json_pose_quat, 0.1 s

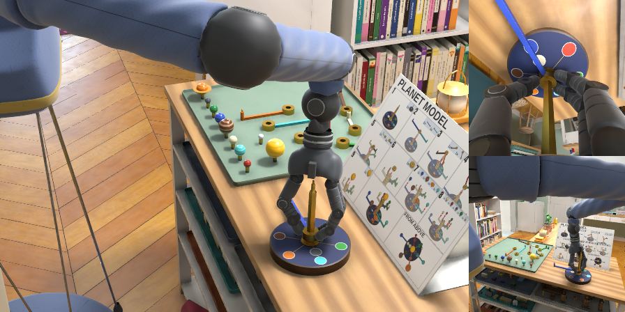R 657 -423 55, -11 -26 -96, 90 -44 2, 25, tips 0 -24 176, 15 22 177, -15 24 178. Base. Camera 273 -1669 1047, 15 83 -53, 98 -18 -1
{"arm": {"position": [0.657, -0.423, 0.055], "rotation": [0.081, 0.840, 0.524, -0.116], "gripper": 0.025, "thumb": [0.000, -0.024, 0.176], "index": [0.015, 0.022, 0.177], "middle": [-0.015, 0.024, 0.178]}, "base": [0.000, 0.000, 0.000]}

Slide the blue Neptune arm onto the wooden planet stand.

{"arm": {"position": [0.657, -0.423, 0.049], "rotation": [0.081, 0.840, 0.524, -0.115], "gripper": 0.010, "thumb": [0.000, -0.020, 0.175], "index": [0.015, 0.020, 0.177], "middle": [-0.015, 0.018, 0.176]}}
